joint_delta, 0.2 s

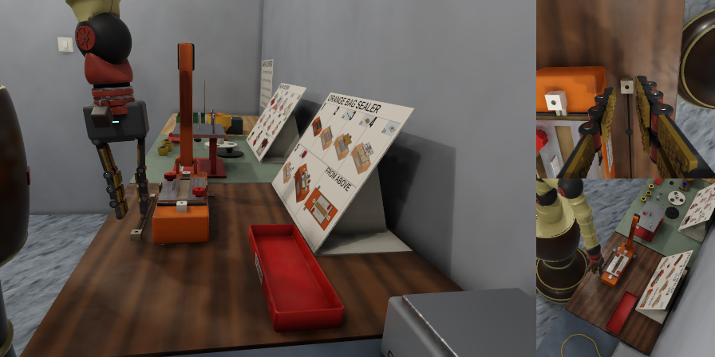R joints 38 10 51 107 11 7 -118, 361 -251 72, 9 -4 -99, -93 35 -10, 24. Torso joints 259. Base. Camera 242 -908 312, 50 82 -28, 86 -51 5

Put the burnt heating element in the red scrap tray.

R497474533486554500451504 B500500500
